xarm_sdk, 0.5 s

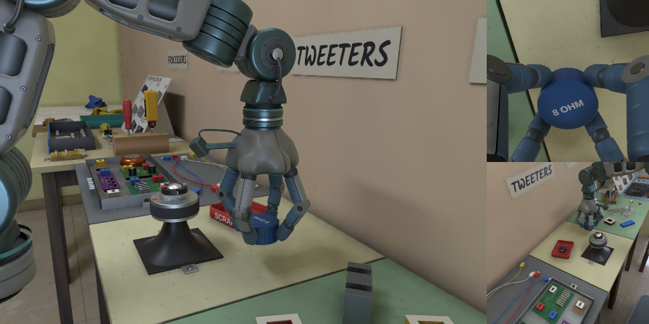R 599 -20 72, 1 0 -100, 73 68 0, 51, tips 0 -35 156, 35 0 157, 0 35 157, -35 0 157. Base. Camera 381 -520 318, 34 91 -25, 94 -35 1
arm.set_servo_cartesian([598.8, -19.5, 72.0, 179.7, 0.2, 132.9])
arm.set_gripper_position(271)
arm.move_thumb(0.0, -34.9, 156.2)
arm.move_index(34.9, 0.0, 157.0)
arm.move_middle(0.0, 35.3, 157.1)
arm.move_ring(-35.3, 0.0, 156.9)
base.move(0.0, 0.0, 0.0)

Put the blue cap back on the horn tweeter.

arm.set_servo_cartesian([558.8, 14.9, 156.2, 179.9, 0.3, 192.7])
arm.set_gripper_position(194)
arm.move_thumb(0.0, -10.5, 145.3)
arm.move_index(-5.4, 0.0, 134.8)
arm.move_middle(0.0, -5.0, 134.8)
arm.move_ring(4.9, 0.0, 134.7)
base.move(0.2, 0.0, 0.0)
